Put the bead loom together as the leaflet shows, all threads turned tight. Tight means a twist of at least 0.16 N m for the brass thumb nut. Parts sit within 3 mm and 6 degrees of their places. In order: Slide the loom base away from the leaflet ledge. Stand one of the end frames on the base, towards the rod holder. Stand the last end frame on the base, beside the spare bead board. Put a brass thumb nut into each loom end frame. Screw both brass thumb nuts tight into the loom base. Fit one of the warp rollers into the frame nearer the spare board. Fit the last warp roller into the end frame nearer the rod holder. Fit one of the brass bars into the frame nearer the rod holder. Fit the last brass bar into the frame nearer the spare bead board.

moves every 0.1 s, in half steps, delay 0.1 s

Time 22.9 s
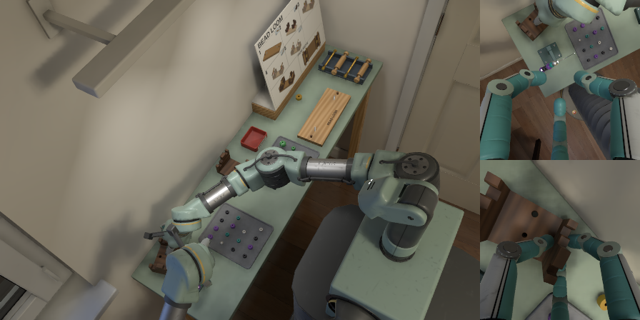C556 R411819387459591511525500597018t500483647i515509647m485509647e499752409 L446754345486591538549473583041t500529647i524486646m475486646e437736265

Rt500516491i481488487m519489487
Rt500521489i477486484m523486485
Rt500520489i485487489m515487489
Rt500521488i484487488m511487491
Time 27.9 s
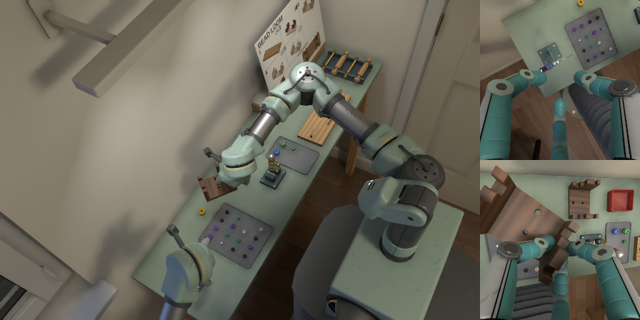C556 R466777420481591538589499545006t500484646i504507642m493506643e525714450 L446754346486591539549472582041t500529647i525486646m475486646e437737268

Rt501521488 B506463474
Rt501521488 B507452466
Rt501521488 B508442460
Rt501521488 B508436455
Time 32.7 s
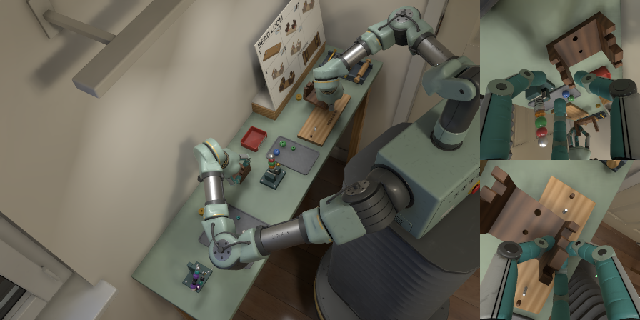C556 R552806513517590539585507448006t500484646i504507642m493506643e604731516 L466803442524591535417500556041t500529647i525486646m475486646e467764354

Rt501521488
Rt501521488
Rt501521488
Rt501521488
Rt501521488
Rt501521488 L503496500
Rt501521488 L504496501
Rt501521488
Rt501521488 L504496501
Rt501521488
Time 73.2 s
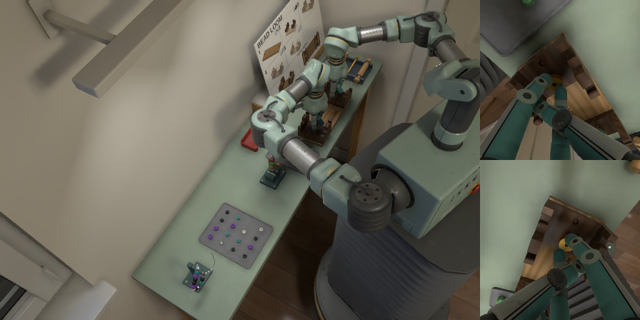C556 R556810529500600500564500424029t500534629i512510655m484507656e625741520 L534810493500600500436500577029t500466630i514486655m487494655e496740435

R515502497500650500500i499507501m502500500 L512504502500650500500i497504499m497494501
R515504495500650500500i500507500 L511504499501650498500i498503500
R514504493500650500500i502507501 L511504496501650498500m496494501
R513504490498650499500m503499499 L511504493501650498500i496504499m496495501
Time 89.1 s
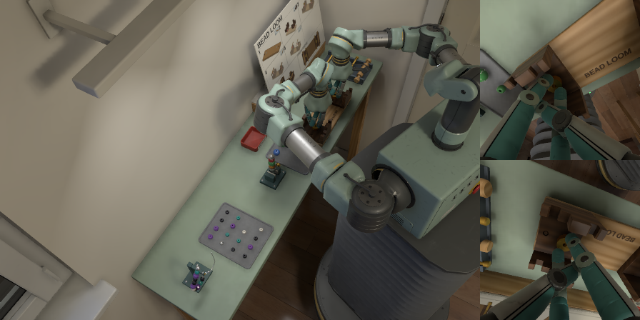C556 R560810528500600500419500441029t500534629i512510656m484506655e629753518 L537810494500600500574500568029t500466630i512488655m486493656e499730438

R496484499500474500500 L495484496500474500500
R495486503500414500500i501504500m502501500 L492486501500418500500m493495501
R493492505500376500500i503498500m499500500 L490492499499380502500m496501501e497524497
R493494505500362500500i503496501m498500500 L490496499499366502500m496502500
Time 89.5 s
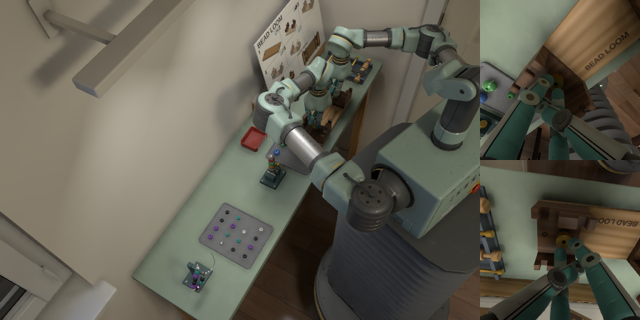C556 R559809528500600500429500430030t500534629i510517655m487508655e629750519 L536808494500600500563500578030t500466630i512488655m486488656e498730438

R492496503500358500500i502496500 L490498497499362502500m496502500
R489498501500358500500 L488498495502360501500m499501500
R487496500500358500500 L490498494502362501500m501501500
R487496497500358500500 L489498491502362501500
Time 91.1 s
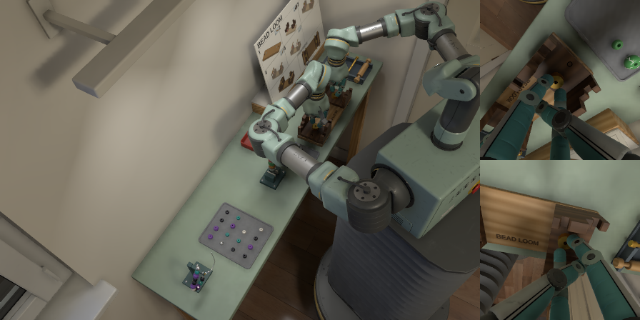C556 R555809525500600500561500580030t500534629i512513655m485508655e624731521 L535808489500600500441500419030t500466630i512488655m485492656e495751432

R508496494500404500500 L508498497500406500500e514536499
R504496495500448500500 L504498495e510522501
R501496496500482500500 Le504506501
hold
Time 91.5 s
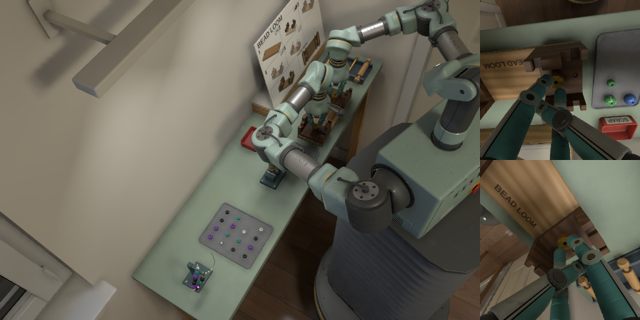C556 R556809524500600500513500599030t500534629i512513655m485508655e624729521 L536808489500600500488499401030t500466630i512488655m485492656e496756432

R500498497 L500498497
L500498497500500500500
R501504498 L500504497
R503514497 L500512497
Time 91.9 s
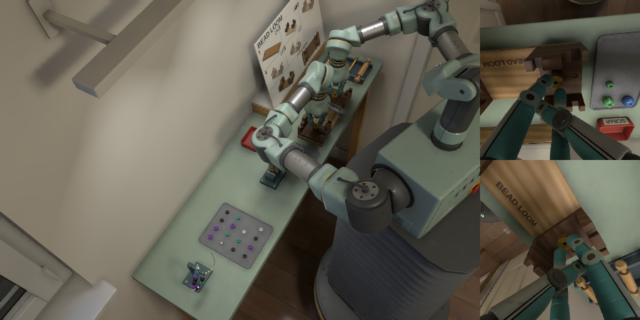C556 R556809524500600500512500599030t500534629i512513655m485508655e624729521 L536808489500600499489499401030t500466630i512488655m485492656e496756432

R500518497500526500500 L497516497500524500500
R496512499500570500500 L493512499501566498500
R492506501500612500500i500499500 L490504499501606498500m498499500
R492506503500636500500m500499500 L489504501501628498500i501500500m498498500
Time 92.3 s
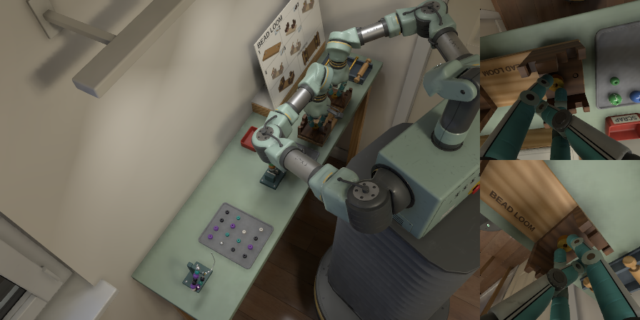C556 R556810524500600500540500591030t500534629i513512655m486509655e624732521 L535810489500600500461500408029t500466630i512487655m486495655e495755431

R492506506500644500500i499500500m500498500 L489504504500636500500m499497500
R494506508500646500500 L490504505500636500500m498496501
R496506507500646500500m499497500 L492502506500638500500m499496501
R498506509500646500500 L494502508500638500500m499495501
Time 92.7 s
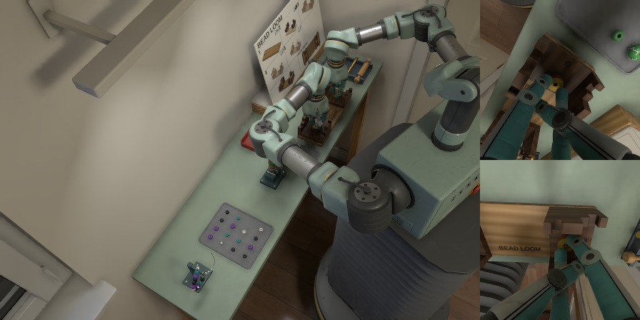C556 R555810526500600500595500532030t500534629i513512655m486509655e623735521 L534810490500600500408500461029t500466630i513486655m486495655e494748432

R501506508499646502500i499501500m498497500 L495502509500638500500i499502500m498494501
R503506508499646502500 L498502509500638500500
R506506508500646500500m497497501 L501502508500638500500i499503500m497494501
R508506506500646500500 L503504508500638500500
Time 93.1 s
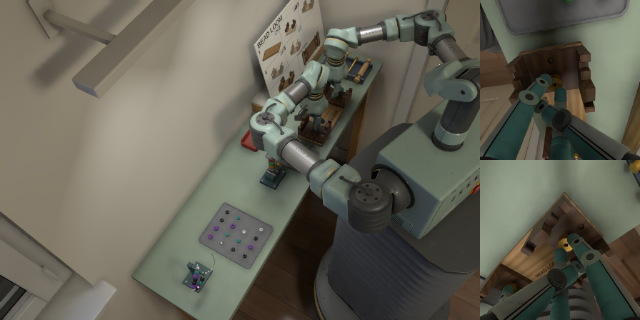C556 R555811528499600500588500452030t500534629i514512656m485508655e625740520 L533810492500600500407500538030t500466630i514486656m486493655e495742434

R510506503500646500500i498501500m497497500e507540495 L506504508500638500500i498504499m498496501
R513506500500646500500i497502500m501497499e512540495 L508504506500638500500i499503500m498496501
R514504496498646499500m502500499e511542493 L510502503500638500500
R512506495498646499500i498505500m500504500 L510504501501638498500i499504499m499498501
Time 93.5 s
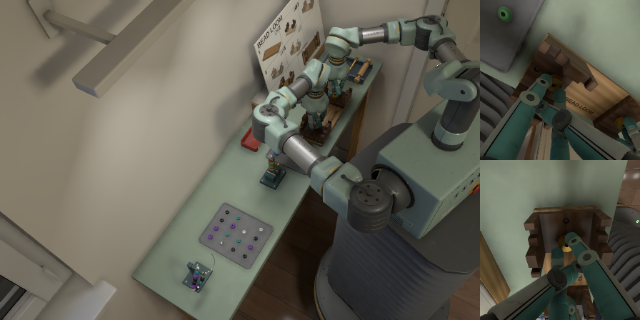C556 R557811529500600500524500403027t500534629i513509656m487503655e627745520 L534810494499600500462500592032t500466630i514486656m485491655e497736437

R512506492498646499500i498506500 L510504498501638498500i496505498
R511506491500646500500i499508500m497507501 L510504498501638498500i496505498
R510506488500646500500i497507500 L511504496501638498500i498504499m499498500e512488510
R507506485500646500500i497508500m496508501 L511504493500638500500m500499500e511492509
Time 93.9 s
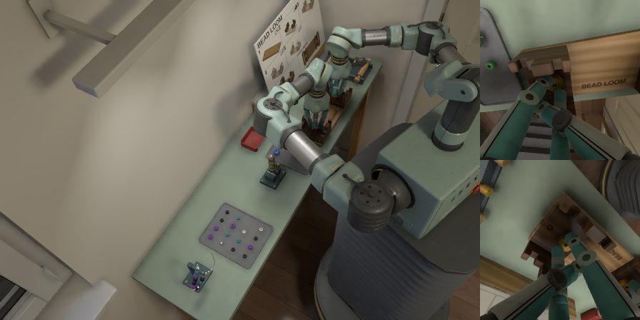C556 R559811529500600500444500417026t500534629i514509656m488504655e629751519 L536810494500600500538500592031t500466630i512488655m483491656e498732438

R506500487500620500500i497508500m495508501 L509498492500616500500e507490504
R502490488500576500500i497508499m494508500 L505488494500574500500m501499500
R498484496500510500500m494508500 L500482497501510498500
R494488500500442500500i498505499m495507499 L494486500501444498500i500501500m501500500
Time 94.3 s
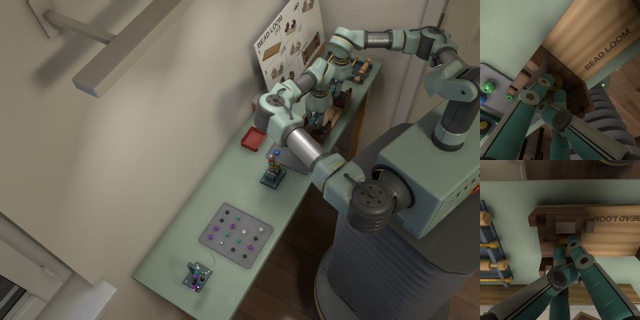C556 R560810527500600500411500455029t500534629i508515655m486509655e629753518 L537809494499600500577501563030t500466630i512490655m484490656e499730438

R495492503500390500500i503500501m498500500 L493492499500396500500i501498500m501502499
R493492505500364500500i504499501m503496500 L493494499500372500500
R490494505502358501500i504499501m502496500 L491496498500366500500
R489496504502356501500i505499501m502497500 L488496498500364500500
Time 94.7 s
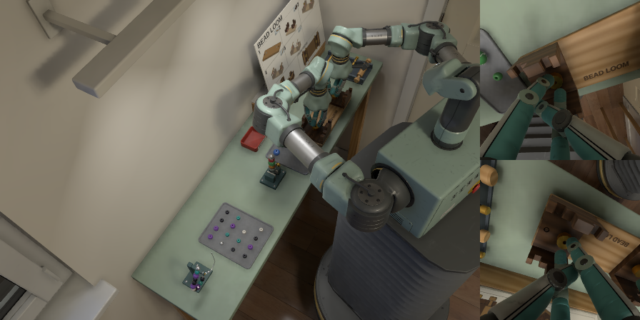C556 R558809529500600500459500409030t500534629i510514655m485509655e628748519 L536808494500600500524500597029t500466630i512489655m485492655e497732437

R489496501500356500500i505500501m499499501 L488498495499364502500
R487496497500356500500i505501501m499500501 L488498492499362502500
R488496495500356500500 L489496491500364503500
R488498492502356501500e483482501 L492498488502364501500
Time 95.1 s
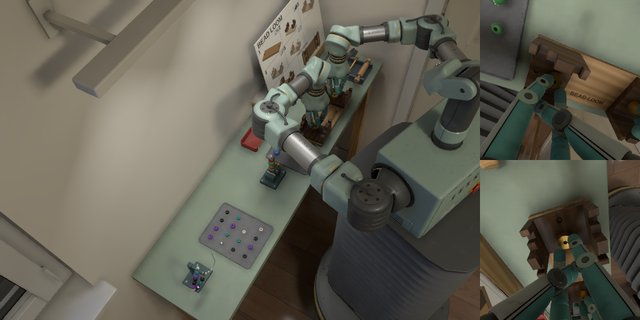C556 R556809529500600500539500408032t500534629i514514656m484508656e626742520 L534809493500600499448500585030t500466630i513488655m485492655e496736436

R491496489502356501500 L495496488502364501500
R490496487502356501500i501500500 L496498486500362500500
R493496486500356500500i501500500 L499496486500362500500
R496496486500356500500 L499498486500364500500e496542489
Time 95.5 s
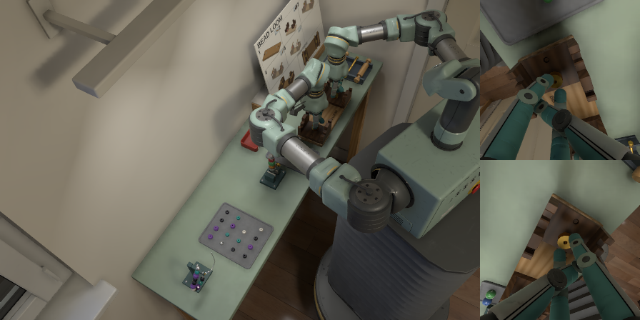C556 R555809528500600500594500467032t500534629i514513656m484508656e625738520 L533808492500600500403500523030t500466630i513488655m485492655e494741434

R499498486500356500500 L502498486500364500500
R500496484500356500500 L503498487499364502500
R503498484500356500500 L508498488499364502500
R507496485500356500500 L509498489500364500500
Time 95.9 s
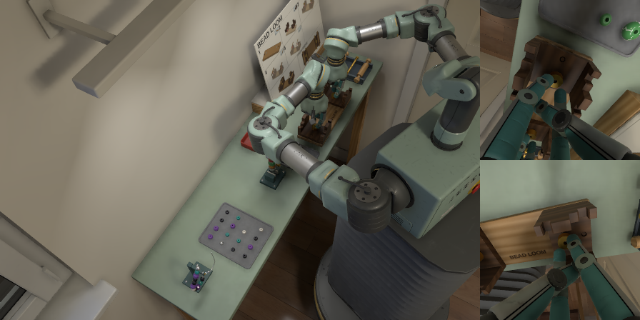C556 R555809525500600500588500548030t500534629i513512656m484508656e624734521 L534808490499600500415499447030t500466630i513488655m485492655e494747432

R510498488502356501500 L511498491500364500500
R512496489502356501500i503501500 L509498492500364500500
R508496491500380500500 L508498494500386500500e517542499
R505496494500426500500i502501500 L505498497500428500500
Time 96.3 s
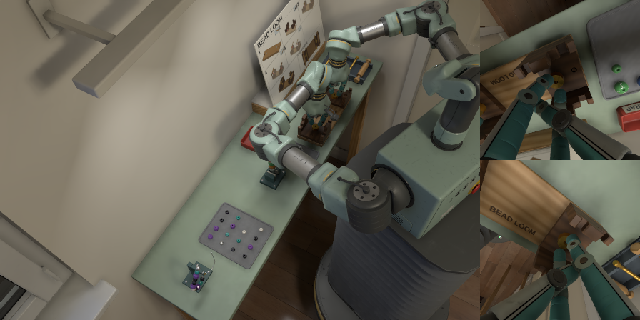C556 R556809524499600500526500597029t500534629i511511655m484508656e624730521 L535808489500600500475500403030t500466630i513488655m485492655e495754432

R501498496500468500500i502501500 L503498497
Ri504503501
hold
Ri505503501
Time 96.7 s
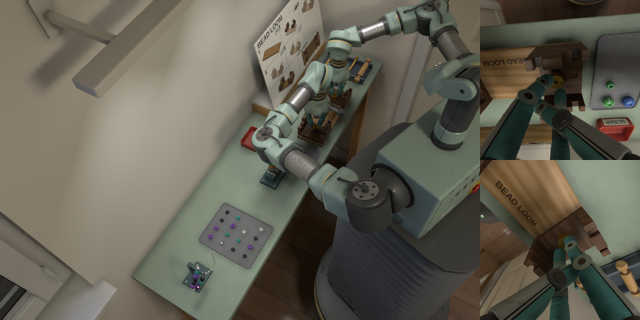C556 R557809524499600500512500599029t500534629i511511655m484508656e624729521 L536809489500600500489500401030t500466630i513488655m485492655e496756431

Ri503502501 L500498497
R498504499 L498508496
R496512499500506500500 L497516495500508500500
R493514499500540500500i503502501 L494518495500544500500
R492508501500578500500i504502501 L491510498500586500500
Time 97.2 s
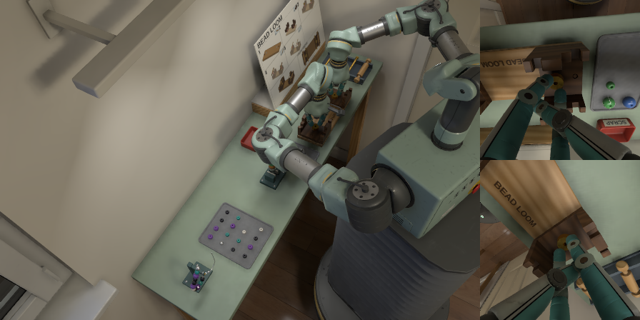C556 R556810524499600500514500599030t500534629i512512656m484508656e624730521 L535810489500600500487500401030t500466630i513488655m485492655e496757431

R492504503500608500500i501501500 L490504499500620500500m502501500
R493504505498620499500i502501500m500499500 L490504502500632500500
R494504508500624500500 L490504505500636500500i500501501m502499500
R495504506500624500500i499499499 L492504506498638499500m499496501
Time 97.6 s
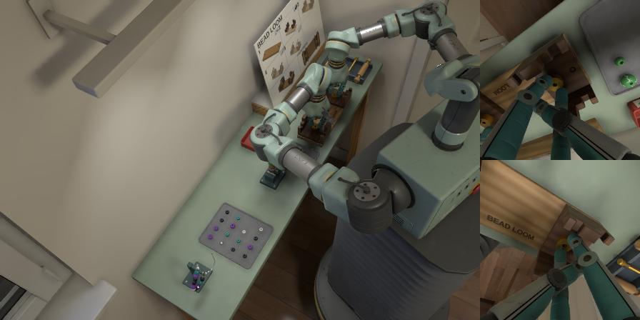C556 R555810525500600500566500575032t500534629i514513656m484510656e623733521 L534810490499600500430500429029t500466630i512486655m486496655e494751432

R496504507500624500500m501497499 L493504505498638499500i500503500
R499504507500624500500e500536497 L495506506498638499500i500505500m497495502
R501504508500624500500m500496499 L496506507500638500500i499506499m498495501
R502504507500626500500i499500500 L501506508500638500500i502506500m498494501
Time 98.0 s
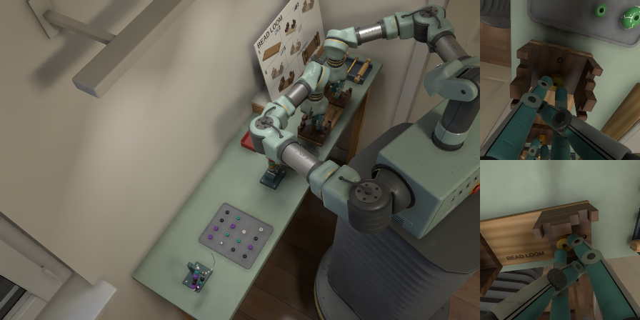C556 R555811527500600500599500514031t500534629i513512655m484510656e623737520 L533810491500600500400500499029t500466630i511485656m486495655e494744433

R505504507502626501500i498499500 L502504507500638500500i501507499
R505502507502626501500m500496499 L505506507500638500500i503506500
R508502506500624500500i499500500m501496499 L503506505500636500500i505506500m498495501
R507500504500618500500i499500500m501496499 L505504504501630498500i506505501
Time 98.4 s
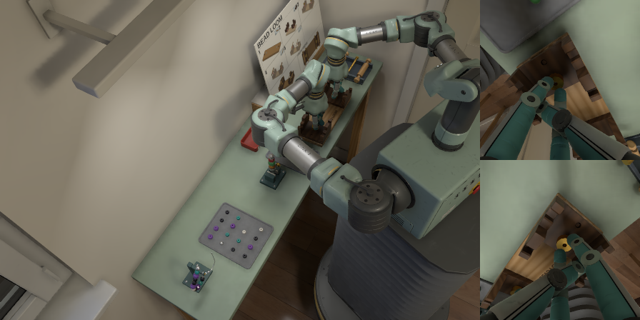C556 R556811528500600500584500446030t500534629i513512655m484509655e625741520 L534810493500600499429500570029t500466630i509486655m484491656e496738436

R507492501500584500500m500497500 L502494504501594498500i507505501
R504482498501540498500 L499486502503544500500i508506501m501502500
R497482497500476500500i499501500m501499500 L494484498502474501500i509506501m501504499
R492486494500426500500m501501500 L494488492502418501500i503500501e494516495
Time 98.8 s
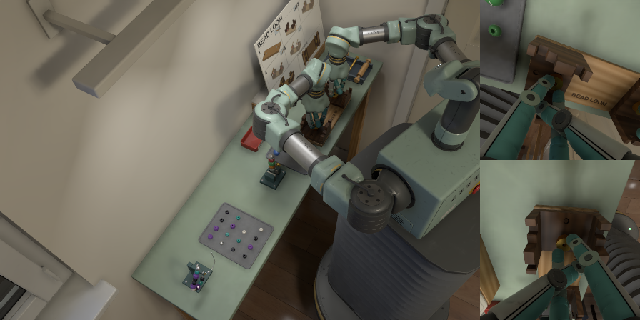C556 R557810529500600500553500415030t500534629i512512655m484505655e626742520 L534810494500600499470501595031t500466630i514492655m483488656e496735436

R492492491502392501500m501502500 L493492489502382501500i498496500e491530489
R492494488502380501500m500502500 L495496488500368500500
R493496489502378501500 L496496486500366500500i496497499
R493496489500378500500 L496498486500364500500
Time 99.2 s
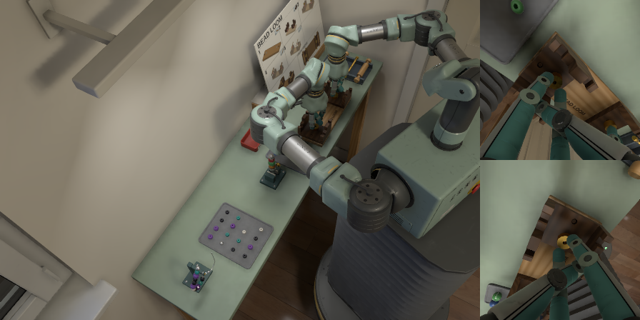C556 R555809528500600500591500458030t500534629i512513656m485507655e625738521 L533809493500600500419500558030t500466630i514489655m485492655e494740434

R496498489500378500500 L499498486499364502500
R498496487500378500500 L500498484499364502500
R500496484500376500500 L503496484499364502500
R502496486502376501500 L505498485500364500500
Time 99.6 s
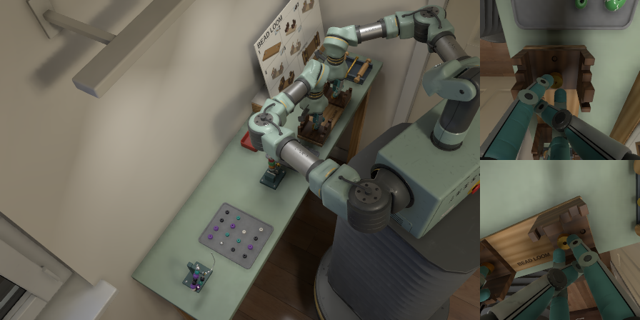C556 R554809527500600500596500527030t500534629i512513656m485507655e624734521 L533809491500600499401500484030t500466630i512488655m484492655e493745433

R505498485502376501500 L508498488500364500500
R505498488500378500500 L509498489500364500500e511550493
R506498490500378500500 L509498492499364502500e514546496
R508496491500384500500 L511498493499372502500e518548497
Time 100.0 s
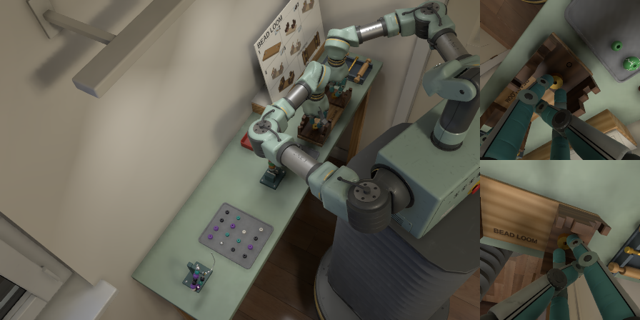C556 R555809525500600500555500584030t500534629i512513656m485507655e623731521 L534809489500600500442500419030t500466630i512488655m484492655e494752431

R506498492500416500500 L507498495500408500500e514534499
L504498495502450501500e508518499
hold
hold
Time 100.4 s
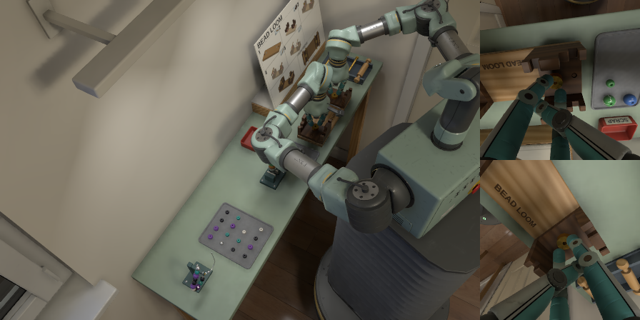C556 R556809524500600500512501599030t500534629i512513656m485507655e624729521 L536809489500600500488500401030t500466630i512488655m484492655e496756431

hold
hold
R501506496 L501506498
R503514497500502500500 L501514498500508500500
R503516497500518500500 L498516499500546500500
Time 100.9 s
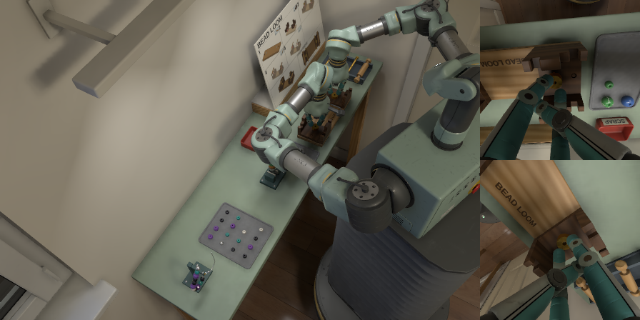C556 R556809524500600499512501599030t500534629i512513656m485507655e624730521 L535809489499600500489500401030t500466630i512488655m484492655e496757431

R498508499500538500500 L493508499500592500500
R496502499500554500500m502500500 L490504499498628499500m501500500
R496502499500560500500 L487504502498642499500i501501501
R496502499500562500500 L490504505498646499500m501497500
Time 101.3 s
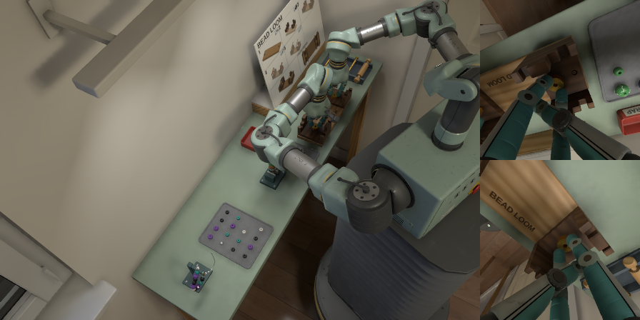C556 R556811524500600500532501595030t500534629i513512656m485509655e623731521 L535811489499600500442499418029t500466630i512486655m485495655e495752432

R497502500500562500500m500499500 L492502506500646497500m500495501
R497502500500562500500i500501499m500499500 L494502508500646497500i500503500m500494501
R497502500500562500500 L495502509501646498500i501503500
R497502500500562500500i501502500 L499504510500646500500m497491502
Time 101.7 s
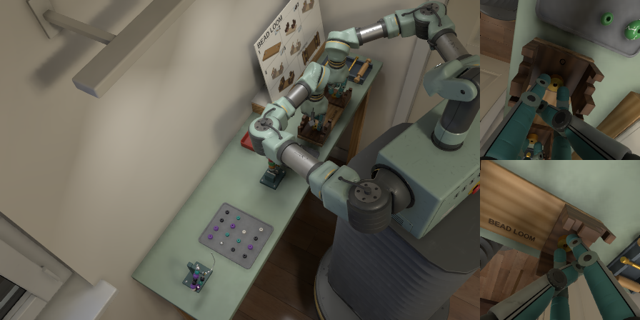C556 R555811525500600500563500578030t500534629i512512655m485509655e623733521 L533811491500600500401500488029t500466630i515486656m487498654e494745433

R497502500500562500500i500501500m500498500 L502502510500646500500i500502500m497490502
R499502502500562500500i501502500 L506502508500646500500
R499502502500564500500i499500500 L509502508500648497500i497503499m496489502
R499502502500564500500i498500500m499497500 L512502505498648499500m496488502
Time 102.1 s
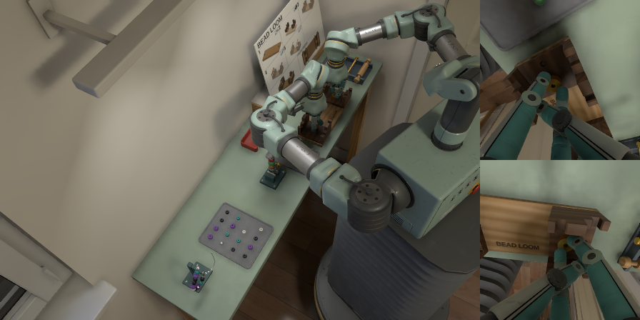C556 R555811526500600500586500551030t500534629i513513655m485509656e623734521 L533811493499600500424499565030t500466630i517486657m488497654e495739435

R499502502500562500500i498500500 L512502502500648500500i496502499m496488502e514484512
R499502502500562500500i499500500e497524497 L514502499500646500500i496502499m496489502e514484512
R500500500500558500500i500501500 L514502496498638499500i495502498m495488502
R500492500500542500500m498498500 L511494493498600499500i496502498
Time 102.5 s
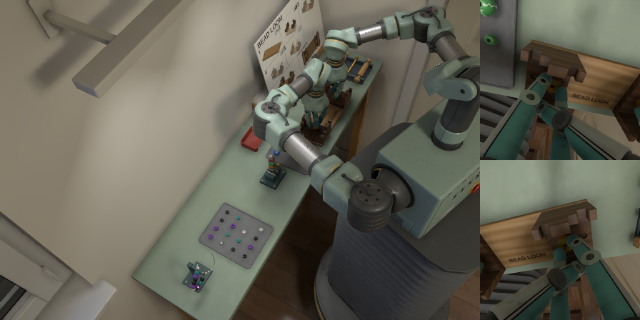C556 R555811527500600500598500518030t500534629i513512655m485508656e623737520 L535810495499600500498500600030t500466630i515487656m486492655e497735437

R500482497500524500500 L505484494498556499500i495502498
R500482497 L501484493i496501498m495491501
Rm500501500 Li501499501m499500500
Ri500499500 Li502498501m502507499
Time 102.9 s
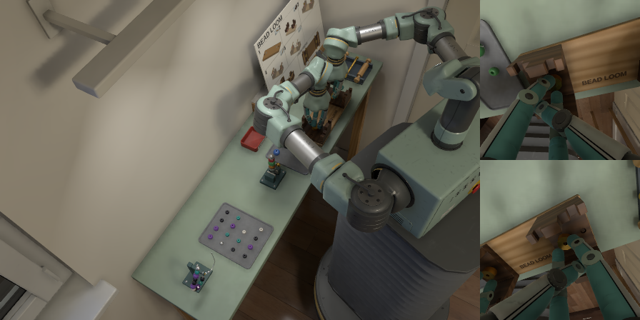C556 R555809527500600500600500503031t500534629i513513655m484506656e624736521 L536809494500600499531501595032t500466630i509490654m482483657e498732438

Rm501502500 Lm503508499
Lm503507499
hold
L500496497
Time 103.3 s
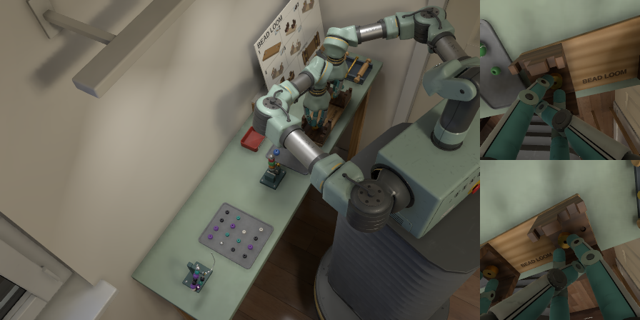C556 R555809527500600500600500503030t500534629i513512655m485508656e624736521 L536809494500600499532501595030t500466630i512488655m484491656e498732438

hold
hold
L500496497
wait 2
R500480497 L500484497
R500464497500498500500 L500470497
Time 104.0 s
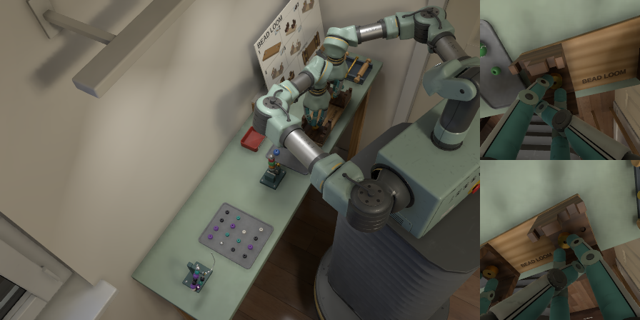C556 R555808527500600500600500503030t500534629i513512655m485508656e624736521 L536808494500600499531501595029t500466630i512488655m485492655e498732438

R498444496500492500500 L500450497
R499438492500482500500 L498438493500504500500
R491444479500460500500 L486434470500512500500
R485456466500436500500 L471436444500520500500
